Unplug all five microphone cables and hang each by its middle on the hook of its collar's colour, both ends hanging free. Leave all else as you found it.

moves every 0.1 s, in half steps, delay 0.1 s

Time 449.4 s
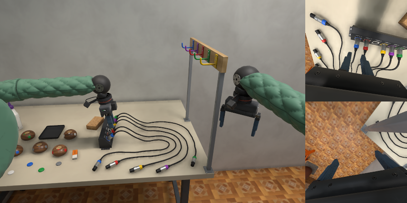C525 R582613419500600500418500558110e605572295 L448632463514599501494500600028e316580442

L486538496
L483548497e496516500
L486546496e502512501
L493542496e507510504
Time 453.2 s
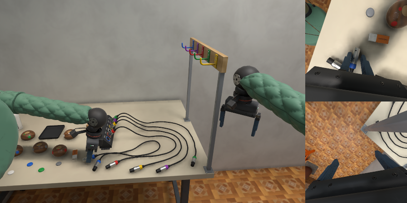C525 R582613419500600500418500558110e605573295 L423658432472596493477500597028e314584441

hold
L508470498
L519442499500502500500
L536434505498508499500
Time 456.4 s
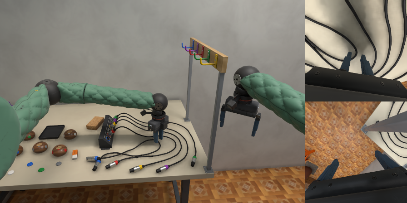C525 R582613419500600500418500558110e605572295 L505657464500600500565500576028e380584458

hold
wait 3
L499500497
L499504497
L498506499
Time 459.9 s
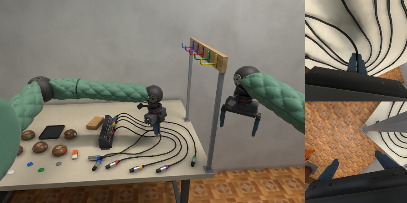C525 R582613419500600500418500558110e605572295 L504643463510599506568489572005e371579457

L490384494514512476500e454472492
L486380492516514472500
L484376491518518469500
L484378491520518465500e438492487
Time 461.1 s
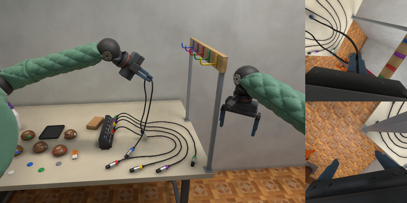C525 R582613419500600500418500558110e605572295 L497569461575561524555422528005e335570448

L521426531513512478500e515506506
L524430535512510479500
L529432542511510481500
L534438552510508483500
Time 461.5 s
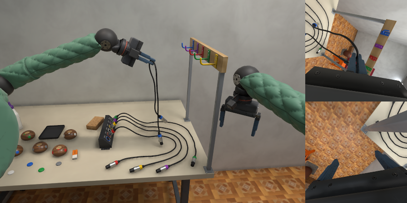C525 R582613419500600500418500558110e605572295 L500555468585547523545412517005e335570449

L543446565509506484500
L548456568507506488500e565506520
L550464569506504490500e566504518
L547468567506502490500e571508518
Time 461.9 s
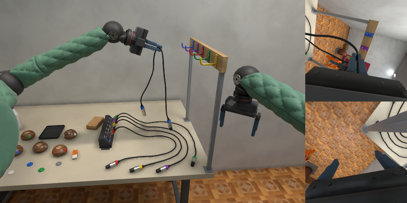C525 R582613419500600500418500558110e605572295 L509543481591536520535407508005e345571452

L539474553504502493500e561512515
L530480540503502495500e551510511
L525480536503502495500
L525480533503502495500
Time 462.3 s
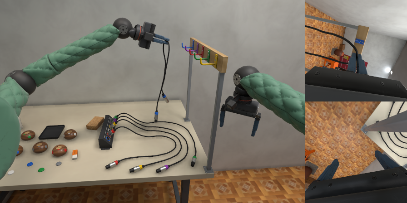C525 R582613419500600500418500558110e605572295 L519537496594529518529404504005e356571454

L522482534505502496500
L521484528
L511490516501500498500
L504494500
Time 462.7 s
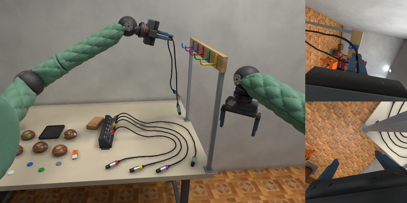C525 R582613419500600500418500558110e605572295 L524534504595527517527404502005e364572456

hold
hold
L499496497
hold
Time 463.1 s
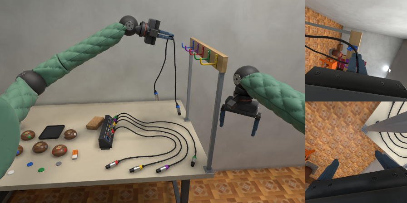C525 R582613419500600500418500558110e605572295 L524533504595526517526403502005e364573456

hold
hold
hold
hold
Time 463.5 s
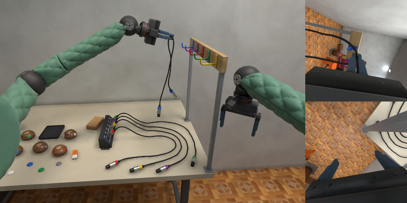C525 R582613419500600500418500558110e605572295 L525533504595526517526404502005e365573456

hold
hold
hold
hold
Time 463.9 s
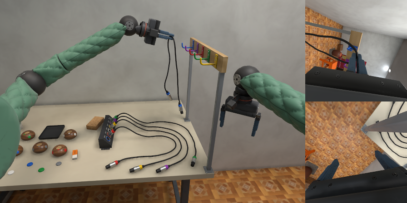C525 R582613419500600500418500558110e605572295 L525533504595526517526404502005e365573456

hold
hold
hold
hold
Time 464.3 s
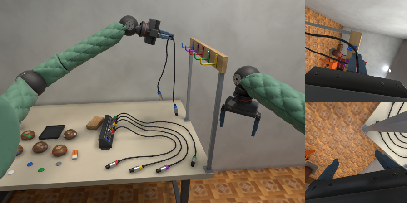C525 R582613419500600500418500558110e605572295 L525533504595526517526404502005e365573456

hold
hold
hold
hold
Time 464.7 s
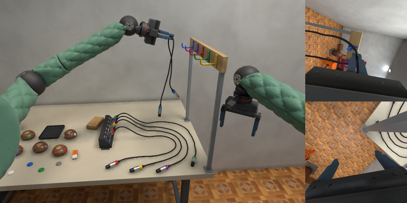C525 R582613419500600500418500558110e605572295 L524533504595526517526404502005e365573456

hold
hold
hold
hold
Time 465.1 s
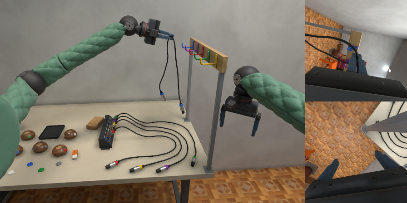C525 R582613419500600500418500558110e605572295 L525533504595526517526404502005e365573456

hold
hold
hold
hold
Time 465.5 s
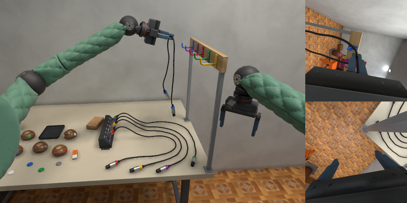C525 R582613419500600500418500558110e605572295 L525533504595526517526404502005e365573456

hold
hold
hold
hold
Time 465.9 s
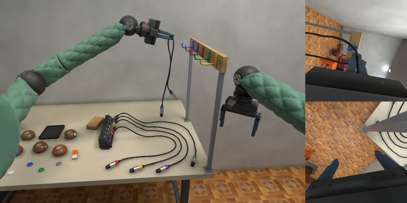C525 R582613419500600500418500558110e605572295 L525533504595526517526404502005e365573456

hold
hold
hold
hold
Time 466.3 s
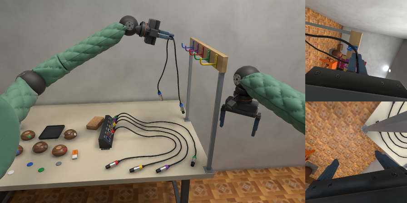C525 R582613419500600500418500558110e605572295 L525533504595526517526404502005e365573456

hold
hold
hold
hold
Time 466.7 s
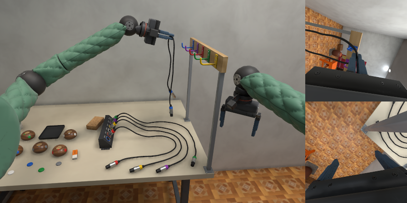C525 R582613419500600500418500558110e605572295 L525533504595526517526404502005e365573456

hold
hold
hold
hold
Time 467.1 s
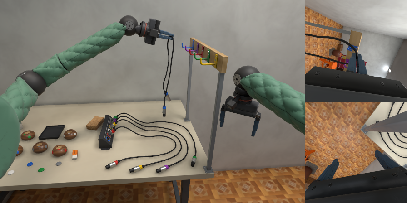C525 R582613419500600500418500558110e605572295 L525533504595526517526404502005e365573456

hold
hold
hold
hold
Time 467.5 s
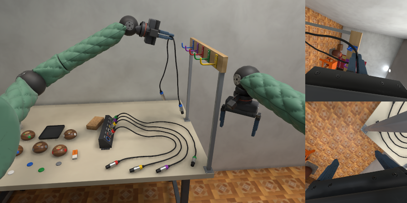C525 R582613419500600500418500558110e605572295 L525533504595526517526404502005e365573456

hold
hold
hold
hold
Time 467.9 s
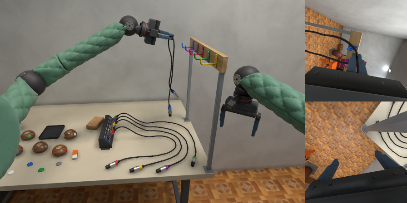C525 R582613419500600500418500558110e605572295 L525533504595526517526404502005e365573456

hold
hold
hold
hold
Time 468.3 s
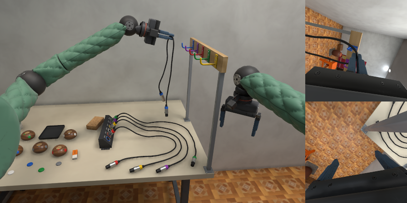C525 R582613419500600500418500558110e605572295 L525533504595526517526404502005e365573456

hold
hold
hold
hold
